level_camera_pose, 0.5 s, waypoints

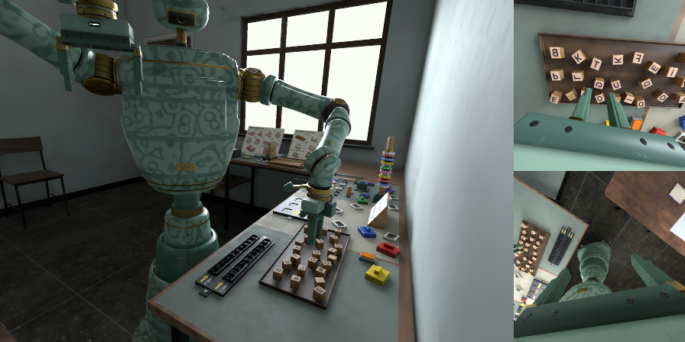R -305 -32 517, 0 100 0, -96 0 -27, 110. L 173 338 616, 0 100 1, 61 -1 79, 29. Base. Camera 437, 1 24 97, 100 -4 0
R424492379500600500404500473110 L543584404500600501561499579029 B500500500

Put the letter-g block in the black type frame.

L544602403501600501562499578029
